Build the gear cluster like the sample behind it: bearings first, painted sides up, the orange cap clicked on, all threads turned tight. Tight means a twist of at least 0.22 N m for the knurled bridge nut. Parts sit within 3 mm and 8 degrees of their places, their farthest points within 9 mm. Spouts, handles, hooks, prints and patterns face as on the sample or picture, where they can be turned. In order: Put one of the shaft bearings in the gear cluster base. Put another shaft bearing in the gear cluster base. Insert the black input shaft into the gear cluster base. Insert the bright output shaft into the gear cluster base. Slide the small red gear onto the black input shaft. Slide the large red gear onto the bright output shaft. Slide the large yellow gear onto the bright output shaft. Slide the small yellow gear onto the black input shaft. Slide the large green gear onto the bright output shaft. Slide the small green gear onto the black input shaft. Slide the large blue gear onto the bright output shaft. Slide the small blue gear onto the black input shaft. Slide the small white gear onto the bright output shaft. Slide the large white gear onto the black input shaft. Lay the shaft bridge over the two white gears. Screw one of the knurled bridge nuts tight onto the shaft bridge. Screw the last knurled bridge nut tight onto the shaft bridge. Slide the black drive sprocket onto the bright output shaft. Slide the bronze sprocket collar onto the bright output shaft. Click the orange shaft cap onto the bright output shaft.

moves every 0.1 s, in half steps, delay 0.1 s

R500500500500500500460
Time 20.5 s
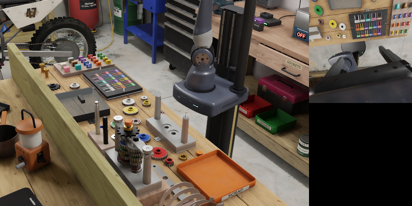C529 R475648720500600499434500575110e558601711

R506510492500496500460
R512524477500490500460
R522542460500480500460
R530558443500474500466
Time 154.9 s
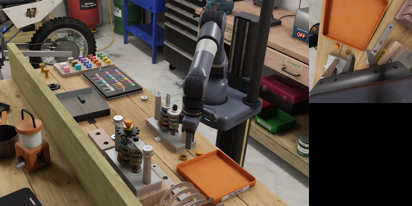C529 R536713544501600500465501406037e556626620

R471538476500534500500
R471538476500534500500
R471538476500536500500
R471538476499536502500
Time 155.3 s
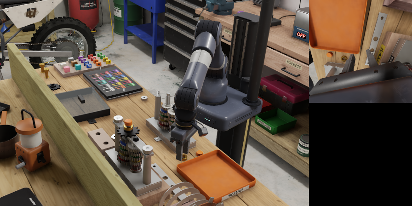C529 R529722538501600500441501419037e552634613

R471538476497534501500
R472540474498534499500
R471538476500534500500
R478530481500528500500
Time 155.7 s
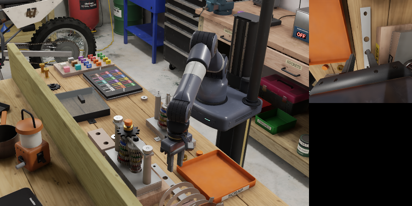C529 R523731532501600500422501437037e548644607

R483520488497520501500
R490510493497512501500
R496504498500506500500
hold
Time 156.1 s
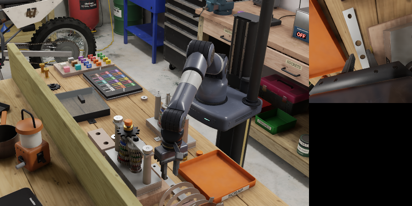C529 R520735530501600500414501449037e546648605

hold
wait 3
R501496503
hold
hold
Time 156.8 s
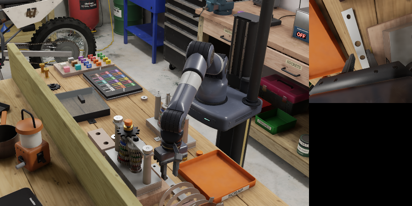C529 R520735530501600500414501449037e546648605

hold
R501516503
R501532503
R501538503
R499530502
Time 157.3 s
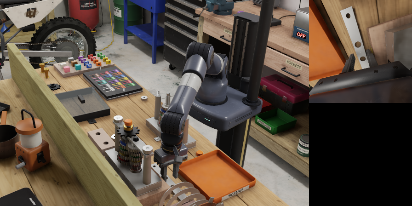C529 R520740529501600500414501449037e546651603

R498516504
hold
hold
R501498503500500500463
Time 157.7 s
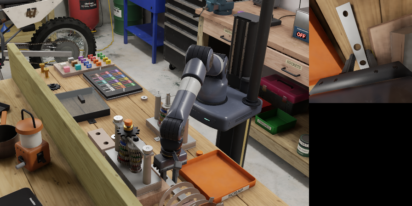C529 R520743530501600500414501449037e546652603

hold
hold
hold
hold
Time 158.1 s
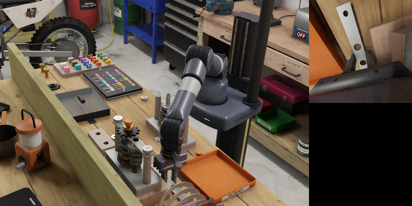C529 R520743530501600500414501449029e546652603

hold
R501476503
R501452507
R500430529
R502424555
R502424575
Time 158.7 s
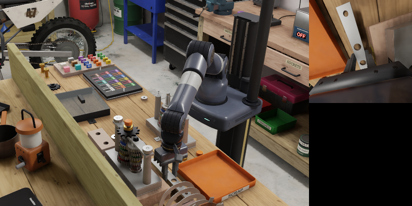C529 R520733534501600500414501449029e547640609

R503434587
R503440591
R503440591
R503440591
